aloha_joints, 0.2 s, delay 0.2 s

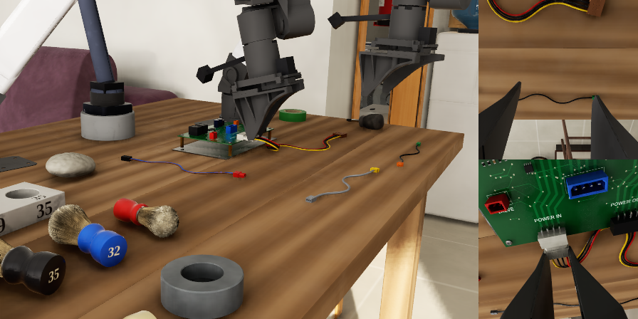R joints 61 39 70 61 101 50, 278 95 38, 25 5 -97, -18 98 1, 21. L joints 1 26 76 80 90 0, 398 294 110, -2 -1 -100, 2 100 -1, 75. Camera 858 -631 239, -62 74 -26, 76 65 3
[0.014, 0.449, 1.319, 1.391, 1.564, -0.004, 1.00, 1.065, 0.678, 1.230, 1.061, 1.765, 0.865, 0.28]

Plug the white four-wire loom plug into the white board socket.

[0.014, 0.449, 1.319, 1.391, 1.564, -0.004, 1.00, 1.068, 0.665, 1.251, 1.047, 1.765, 0.871, 0.15]
